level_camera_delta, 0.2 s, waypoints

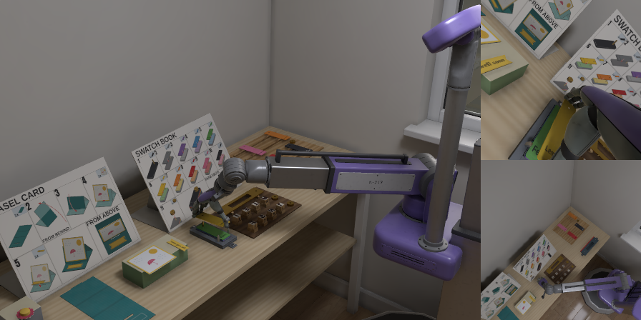R -100 1067 1696, 9 100 -1, -81 8 58, 93, tips 15 -18 117, 21 113 113, 4 113 119, -12 112 116, -28 103 97. Base. Camera 1135, 0 45 90, 100 0 0

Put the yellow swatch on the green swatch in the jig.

R501501500499500500500t498502500i500494502m500498501r500497501l500500500 B500500500
